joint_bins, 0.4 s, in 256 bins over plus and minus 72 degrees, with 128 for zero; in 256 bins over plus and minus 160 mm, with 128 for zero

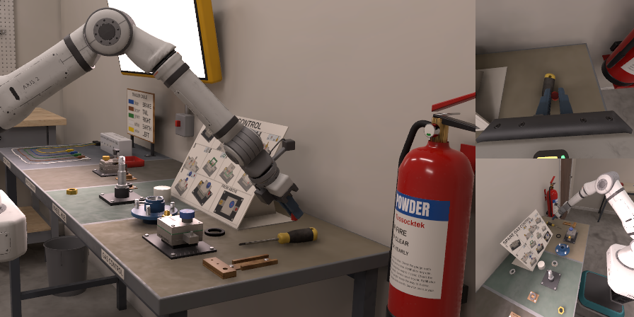R joints 30 48 87 71 20 87, 736 -312 87, 66 -1 -75, -2 -100 0, 15. Torso joints 543. Camera -104 -1396 465, 52 83 -18, 85 -52 3

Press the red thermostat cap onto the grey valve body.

133 107 166 168 129 81 1 128
